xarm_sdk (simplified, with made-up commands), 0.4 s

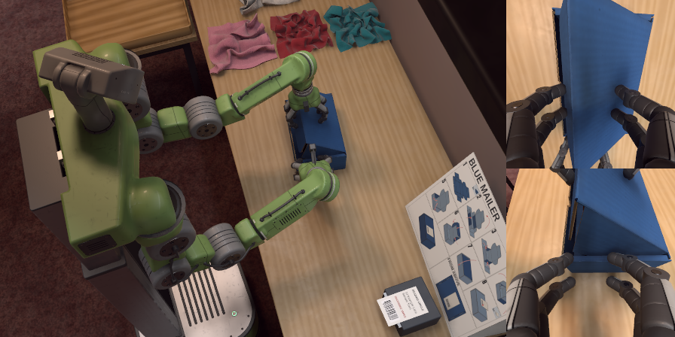R 522 42 845, 14 67 -73, 98 -20 1, 44, tips 19 -30 147, 18 30 147, -18 30 146, -18 -30 147. L 563 173 903, 8 -1 -100, 98 -20 8, 62, tips 18 39 147, 18 -39 146, -18 -40 147, -18 37 146. Base. Camera 192 -796 2398, 9 50 -86, 94 -32 -9
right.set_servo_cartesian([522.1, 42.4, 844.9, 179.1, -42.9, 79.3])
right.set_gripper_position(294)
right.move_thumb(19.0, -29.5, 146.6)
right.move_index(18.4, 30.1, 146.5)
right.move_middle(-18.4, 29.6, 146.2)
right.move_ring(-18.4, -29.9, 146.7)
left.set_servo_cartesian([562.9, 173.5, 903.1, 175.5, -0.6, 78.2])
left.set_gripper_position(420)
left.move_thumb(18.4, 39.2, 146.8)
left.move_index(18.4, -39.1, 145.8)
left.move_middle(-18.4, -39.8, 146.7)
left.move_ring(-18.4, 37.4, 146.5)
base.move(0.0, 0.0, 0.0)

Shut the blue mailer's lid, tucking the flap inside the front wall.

right.set_servo_cartesian([520.7, 42.5, 836.2, 179.6, -42.0, 79.1])
right.set_gripper_position(306)
right.move_thumb(16.9, -30.5, 146.6)
right.move_index(18.4, 31.0, 147.2)
right.move_ring(-18.4, -29.7, 146.6)
left.set_servo_cartesian([567.8, 172.5, 897.5, 175.1, -0.4, 78.4])
left.set_gripper_position(392)
left.move_thumb(18.4, 39.1, 146.8)
left.move_index(18.4, -35.7, 145.8)
left.move_middle(-18.4, -35.0, 146.5)
left.move_ring(-18.4, 36.9, 146.4)
base.move(0.1, 0.0, 0.0)
